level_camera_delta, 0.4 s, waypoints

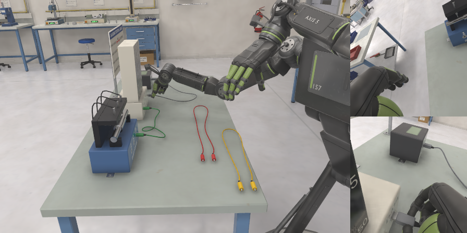R -142 529 1427, -44 90 1, 2 0 100, 4, tips 17 33 106, 18 60 108, 6 45 63, -10 43 56, -22 42 51. L 181 258 725, 0 100 0, 91 0 41, 96, tips 15 12 123, 21 -106 124, 4 -106 125, -13 -107 122, -28 -104 102. Base. Camera 1446, -1 41 91, 100 3 0

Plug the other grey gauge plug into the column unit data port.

R499500500500500500496t503513494i502488493m500500500r500500500l500500500 L500500500 B500500500
